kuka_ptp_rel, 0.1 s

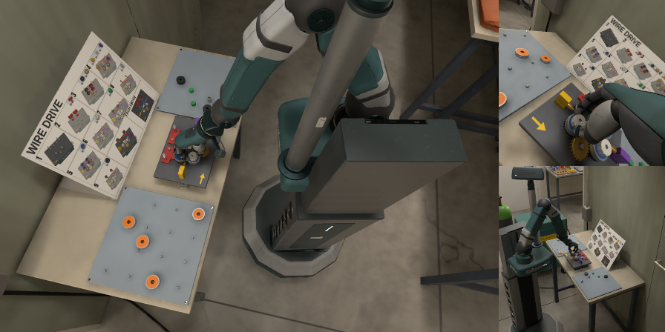R joints -91 29 132 -16 9, 32 454 954, -9 -4 -100, 10 99 -5, 16, tips 8 31 123, 23 61 124, 7 64 124. Torso joints 728. Base. Camera -375 330 1827, 39 -5 -92, -2 -100 5

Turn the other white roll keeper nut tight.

PTP_REL {A1 0.25, A2 -0.02, A3 0.45, A4 -0.74, A5 3.03}
GRIP(1.9)
SET_thumb({thumb_x 1.4, thumb_y 0.3, thumb_z -1.1})
